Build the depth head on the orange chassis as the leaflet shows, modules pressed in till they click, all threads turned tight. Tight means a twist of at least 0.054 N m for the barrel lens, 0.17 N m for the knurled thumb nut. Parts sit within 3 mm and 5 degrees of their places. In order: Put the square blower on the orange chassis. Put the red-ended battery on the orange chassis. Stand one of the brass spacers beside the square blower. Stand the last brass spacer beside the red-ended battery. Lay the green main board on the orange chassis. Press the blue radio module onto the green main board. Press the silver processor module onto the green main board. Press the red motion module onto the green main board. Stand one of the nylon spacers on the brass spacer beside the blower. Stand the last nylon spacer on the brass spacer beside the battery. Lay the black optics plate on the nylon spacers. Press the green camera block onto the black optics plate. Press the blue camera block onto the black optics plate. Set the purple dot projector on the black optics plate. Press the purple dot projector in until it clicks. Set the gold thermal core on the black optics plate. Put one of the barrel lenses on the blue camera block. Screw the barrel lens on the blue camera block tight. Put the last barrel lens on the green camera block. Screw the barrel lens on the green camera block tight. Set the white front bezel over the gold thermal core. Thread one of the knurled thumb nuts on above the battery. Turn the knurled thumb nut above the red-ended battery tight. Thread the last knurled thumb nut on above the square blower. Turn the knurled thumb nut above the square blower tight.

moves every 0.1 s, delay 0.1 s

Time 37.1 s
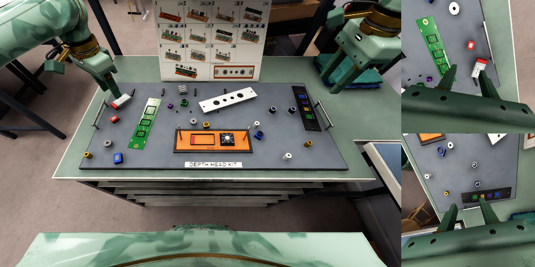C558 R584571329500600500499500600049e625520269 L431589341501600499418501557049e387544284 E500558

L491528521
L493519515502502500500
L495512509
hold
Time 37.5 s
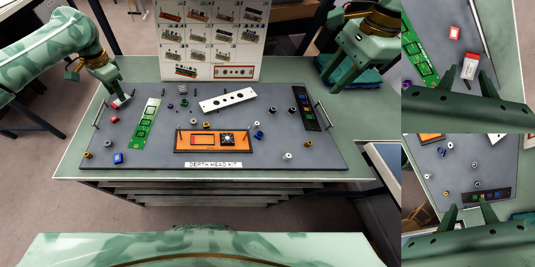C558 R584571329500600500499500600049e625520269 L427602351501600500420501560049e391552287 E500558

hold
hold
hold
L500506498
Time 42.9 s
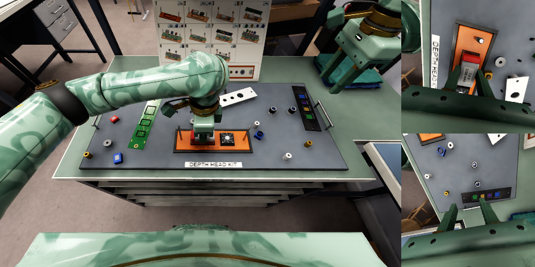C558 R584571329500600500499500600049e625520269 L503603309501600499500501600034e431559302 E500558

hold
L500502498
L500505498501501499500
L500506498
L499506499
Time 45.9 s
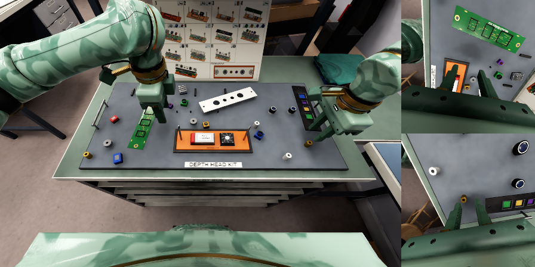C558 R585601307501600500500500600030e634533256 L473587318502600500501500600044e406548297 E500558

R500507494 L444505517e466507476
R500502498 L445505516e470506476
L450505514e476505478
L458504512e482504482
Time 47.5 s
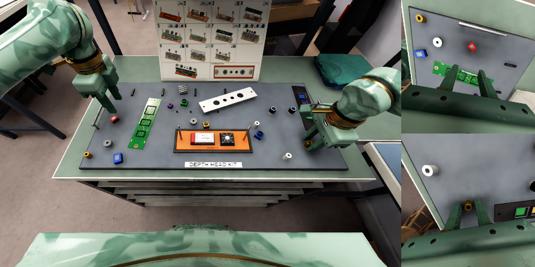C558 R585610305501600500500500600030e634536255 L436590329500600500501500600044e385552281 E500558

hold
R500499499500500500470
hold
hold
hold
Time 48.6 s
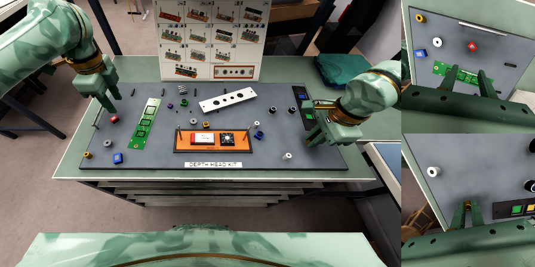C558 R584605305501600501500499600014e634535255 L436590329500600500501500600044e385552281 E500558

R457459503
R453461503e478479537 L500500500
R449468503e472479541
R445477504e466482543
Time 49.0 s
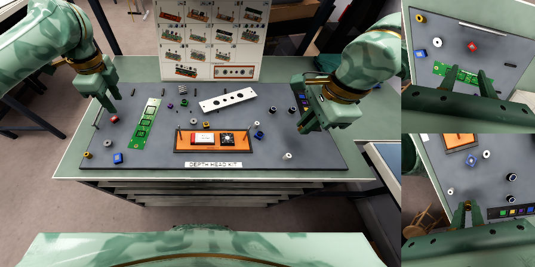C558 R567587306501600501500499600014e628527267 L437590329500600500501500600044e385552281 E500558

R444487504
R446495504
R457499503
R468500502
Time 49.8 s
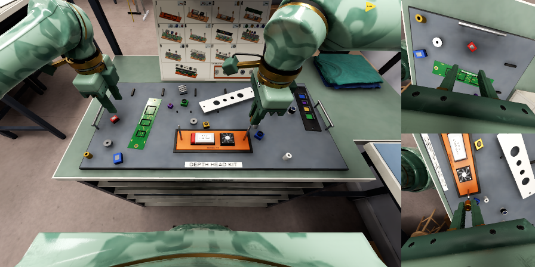C558 R535582309500600501500499600014e605523291 L437590329500600500501500600044e385552281 E500558

hold
R500507500
R500514500
R500514500
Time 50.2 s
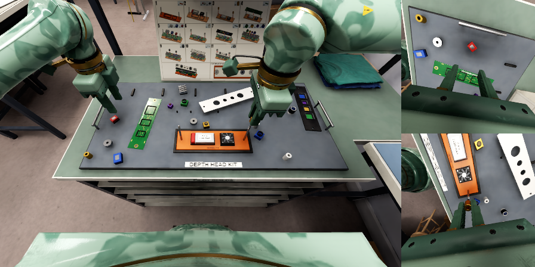C558 R535584309500600501500499600014e605524291 L437590329500600500501500600044e385552281 E500558

R500509499
R500507499
R500505500
R500504500
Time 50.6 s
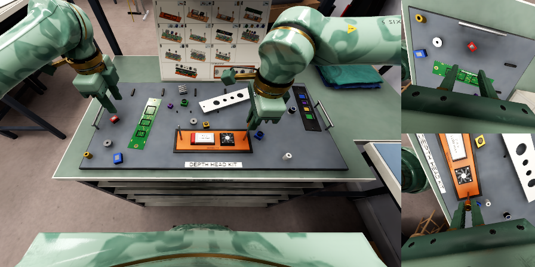C558 R535589309500600501500499600014e605526292 L437590329500600500501500600044e385552281 E500558

R500501499
hold
hold
hold
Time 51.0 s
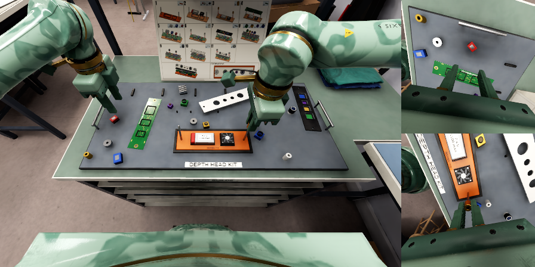C558 R535590309500600501500499600014e605527292 L437590329500600500501500600044e385552281 E500558

hold
R500508500
R500518500
R500524500
R500525499
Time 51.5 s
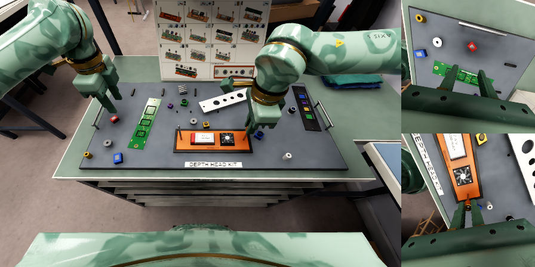C558 R535595309500600501500499600014e605529292 L437590329500600500501500600044e385552281 E500558

R500524499
R500522499
R500516500
R500510500
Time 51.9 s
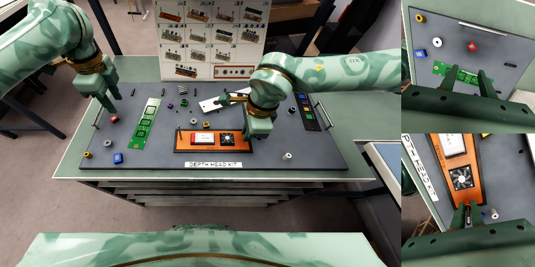C558 R535606309500600501500499600014e604535293 L437590329500600500501500600044e385552281 E500558

R500507499
R500505499
R500503500
hold
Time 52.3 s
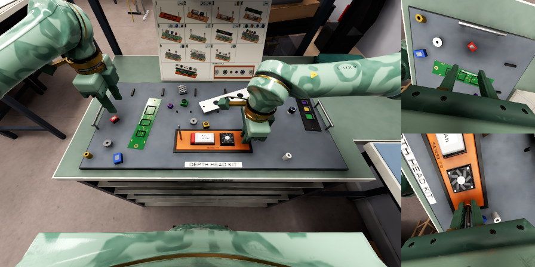C558 R535608309500600501500499600014e604537293 L437590329500600500501500600044e385552281 E500558

hold
R500500500
R500499500500500500511
hold
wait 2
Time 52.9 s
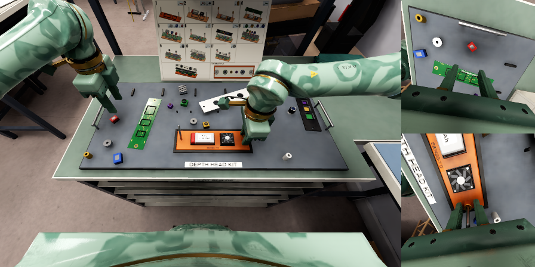C558 R535608309500600500500500600025e604537293 L437590329500600500501500600044e385552281 E500558

hold
hold
R500485499 L494502490500500500486
R500469499 L488505478
R500459499 L481508467501500500500
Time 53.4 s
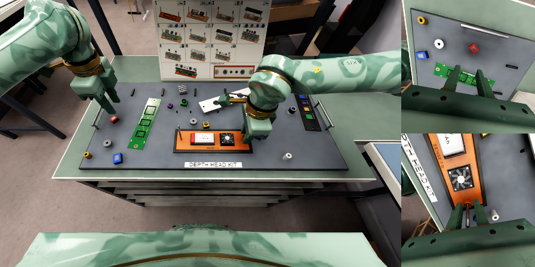C558 R535604309500600501500499600025e604536293 L435591326500600500501500600030e383552279 E500558

R502457500 L476511459
R515462505 L474514456
R530470511 L474517455
R546485518 L478517461499499500500
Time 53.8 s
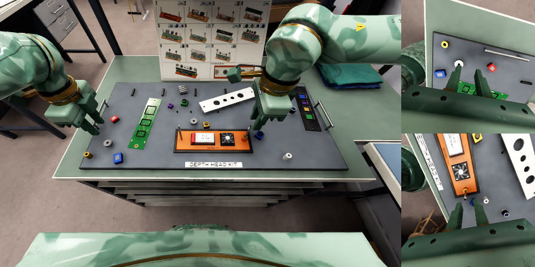C558 R540587311500600501500499600025e608526290 L425596309500600502501498600030e372552263 E500558

R556496523 L482515467
R560504524 L487511476
R560507524 L490507484500500500500
R555509522 L495503492
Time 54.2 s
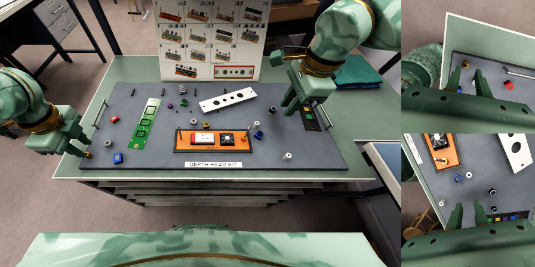C558 R563586320500600500500500600025e620525278 L417602297500600501500499600030e365547247 E500558

R549510520
R537509515
R525506510
R512503505
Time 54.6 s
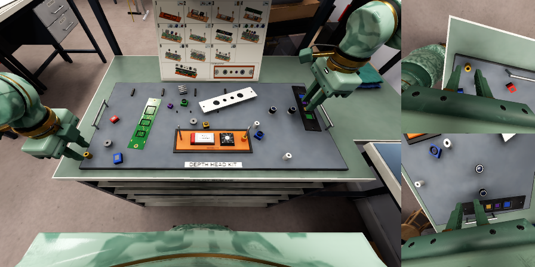C558 R581589327500600500500500600025e625527271 L416603296500600501500499600030e364546244 E500558

R504501502
R501500500500500500500
hold
L500501500
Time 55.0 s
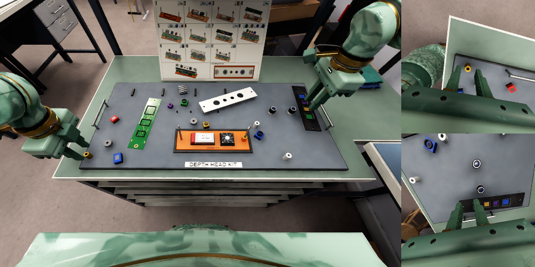C558 R584590329500600500500500600025e626527270 L416603296500600501500499600030e364546244 E500558

L500507499
L501513499499500499500
L501514499
L500512500
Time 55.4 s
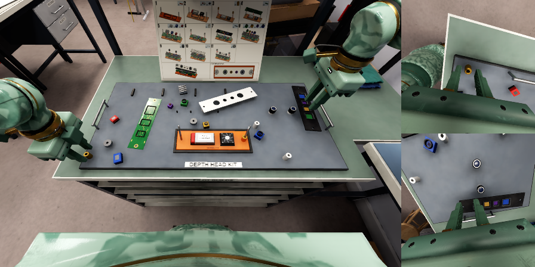C558 R584590329500600500500500600025e626527270 L417607296501600500500500600030e364547245 E500558

L500507500
hold
hold
L500499499500500500470
hold
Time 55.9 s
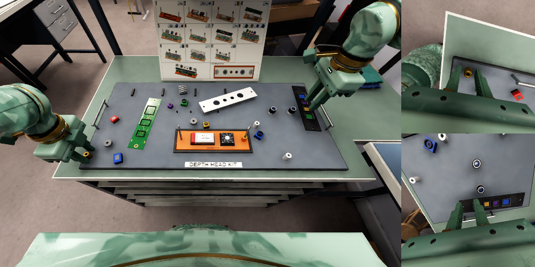C558 R584590329500600500500500600025e626527270 L417609296501600500500500600030e364548245 E500558

hold
hold
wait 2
L503486500
L509472502
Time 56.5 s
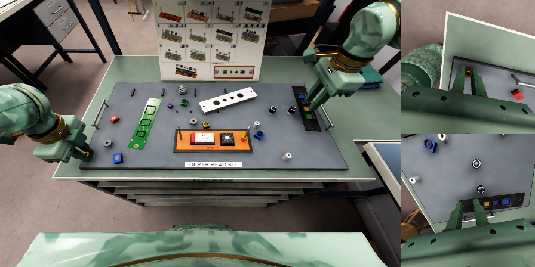C558 R584590329500600500500500600025e626527270 L417609296501600500500500600015e364548245 E500558

L526466505
L543464508
R500500500 L552464511
L555466511
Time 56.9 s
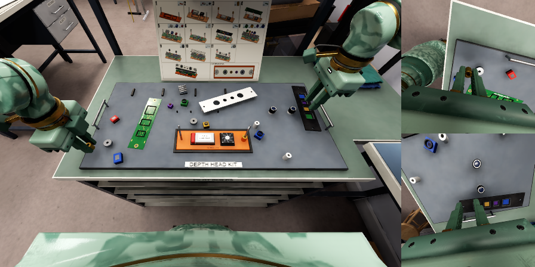C558 R584590329500600500500500600025e626527270 L427596298501600500500500600015e368550255 E500558

L556469511
L557473511501500500500
L560482511
L562491511e553495545
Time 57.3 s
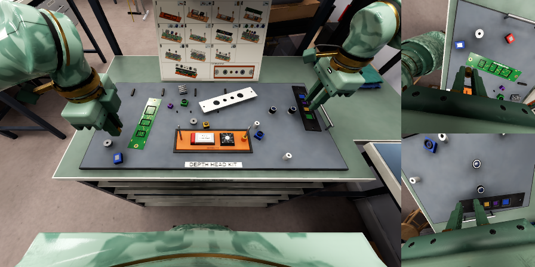C558 R584590329500600500500500600025e626527270 L451582302500600500500500600015e384545281 E500558

L562497511
L557500511
L546500508
L534501506
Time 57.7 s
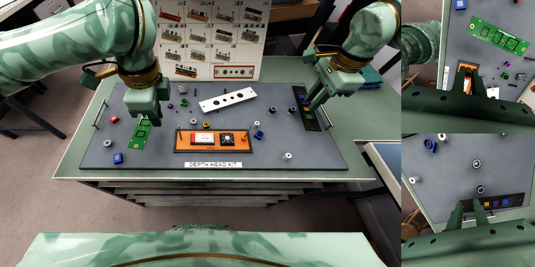C558 R584590329500600500500500600025e626527270 L477580307500600500500500600015e407542298 E500558

L518504503
L505508501
L500506500500501499500e500511499
hold
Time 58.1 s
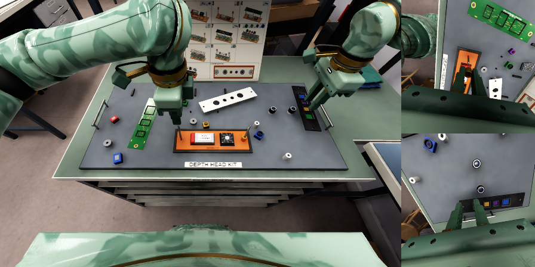C558 R584590329500600500500500600025e626527270 L486582309501600500500500600015e415543302 E500558

L500500499
hold
hold
hold
L499506500
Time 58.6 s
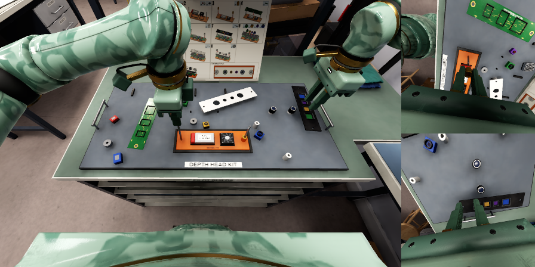C558 R584590329500600500500500600025e626527270 L486583308501600500501500600015e415545302 E500558

L499512501500499499500
L499512500
L500508500
L500507499
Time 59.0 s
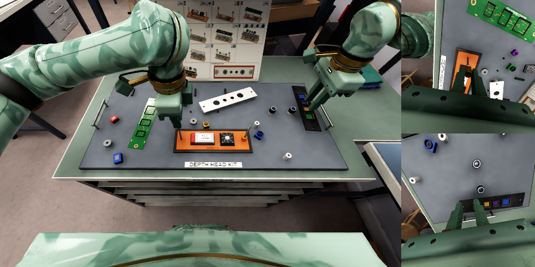C558 R584590329500600500500500600025e626527270 L486586309502600500500500600015e415548301 E500558

L500505499
hold
hold
L500500500
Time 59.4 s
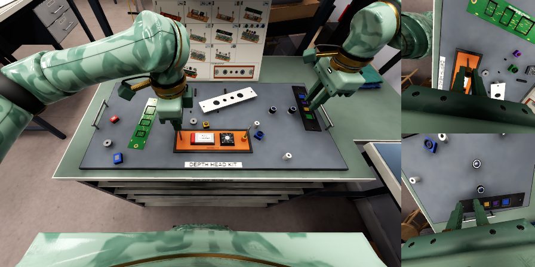C558 R584590329500600500500500600025e626527270 L486589309502600500500500600015e415550300 E500558

hold
L500501499
L500508499
L499517499
L499524500e500523494
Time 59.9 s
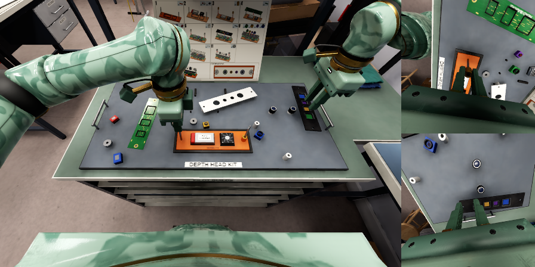C558 R584590329500600500500500600025e626527270 L486590309502600500500500600015e415552300 E500558

L500526499e501526493
L500524499500500500500e501523493
L500522499
L500516500
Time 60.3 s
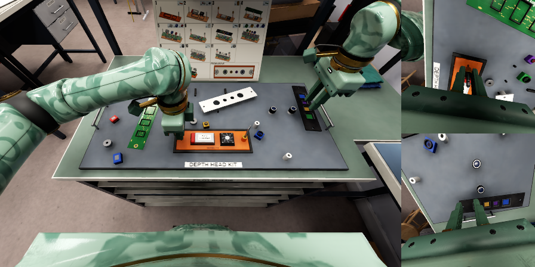C558 R584590329500600500500500600025e626527270 L486602309502600499500501600015e415562297 E500558

L500511500
L499507499
L499505499
L500503499
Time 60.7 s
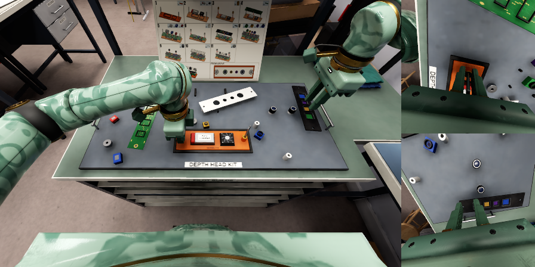C558 R584590329500600500500500600025e626527270 L486607309502600500500500600015e415566295 E500558

hold
hold
L500501500
L500500500500500500510
hold
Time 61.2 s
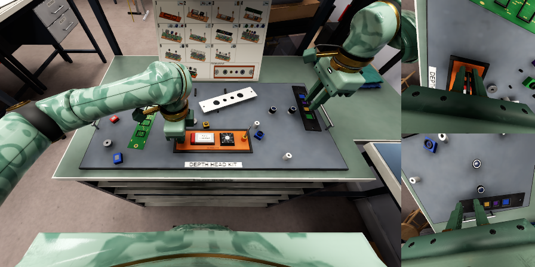C558 R584590329500600500500500600025e626527270 L486607309502600500500500600015e415566295 E500558

L500499499
hold
hold
hold
L500486500
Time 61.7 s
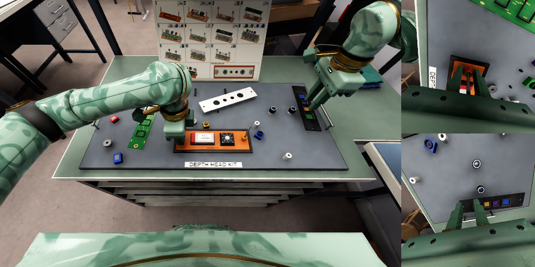C558 R584590329500600500500500600025e626527270 L486607309502600500500500600025e415566295 E500558

L500471500
L500461500e500469510
L499459500500501500500e500468509
L494465503500509500500e495474505
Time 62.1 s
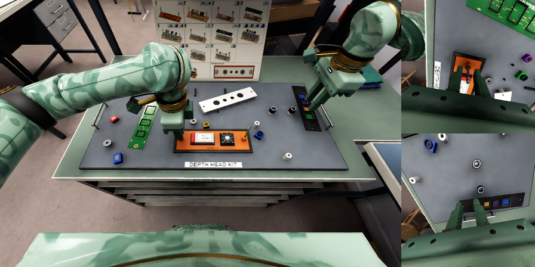C558 R584590329500600500500500600025e626527270 L486597309502600500500500600025e415558299 E500558

L488474507499519500540e492485501
L480491512499529500540e487505494
L475506515500537500523e484514490
L473514516501540501500e482516488
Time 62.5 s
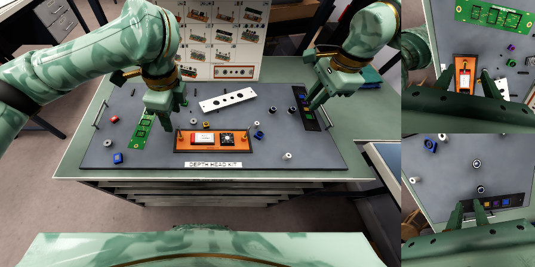C558 R584590329500600500500500600025e626527270 L481586312503600499526500597065e411552299 E500558

L473515516501540501500e484516488
L473515516500540500500e484515487
L473517515500541500500e487518486
L473518515501541500500e488518486
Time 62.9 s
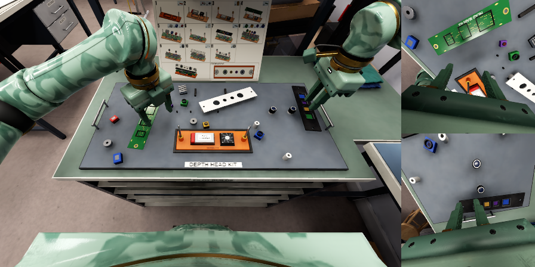C558 R584590329500600500500500600025e626527270 L469592319502600499576499565066e404559293 E500558

L475518515501539500500e491519486
L477517514501536500500e493516488
L480515512500531500500e495512490
L484511509500523501500
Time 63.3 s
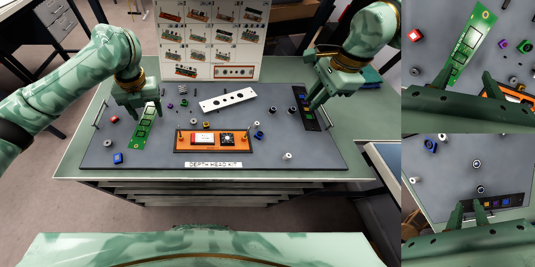C558 R584590329500600500500500600025e626527270 L458600326502600499599498512066e400567287 E500558

L490506505501515501500
L495503502501508500500
hold
hold
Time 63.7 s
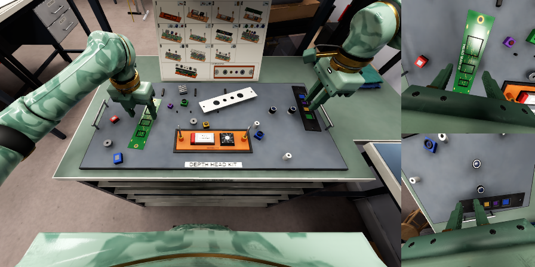C558 R584590329500600500500500600025e626527270 L454604329502600499599498487066e399570285 E500558

hold
L501507500501500501500
L502515500
L501516499
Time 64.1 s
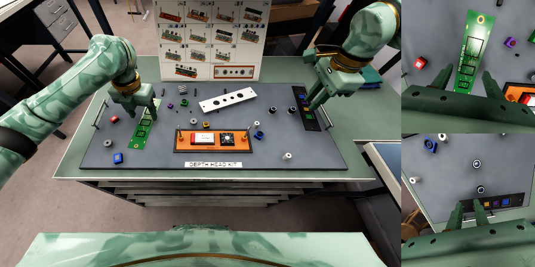C558 R584590329500600500500500600025e626527270 L454606329501600500599499486066e399571285 E500558

L500513499
L500508499
hold
hold
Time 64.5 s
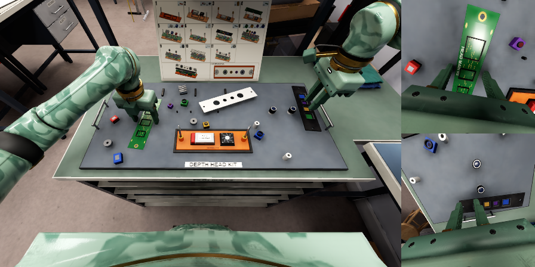C558 R584590329500600500500500600025e626527271 L454611329501600500599499487065e401575283 E500558

L500501500500500501460
L500501500500500501460
L500501500500500501460
L500501499501500500490
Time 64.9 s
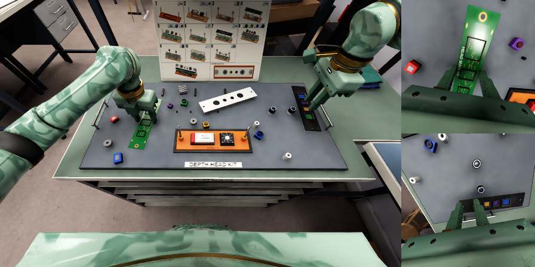C558 R584590329500600500500500600025e626527271 L454611329501600500599499487051e401575283 E500558

L500501499501500500490
L499501499500500501490
hold
hold
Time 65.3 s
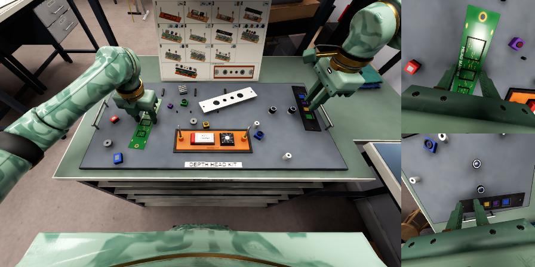C558 R584590329500600500500500600025e626527270 L454611329501600501599499487051e401575283 E500558

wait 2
L502487499500499500500
L505472498500496500500
L516463494500487500500
L526461490500477500500
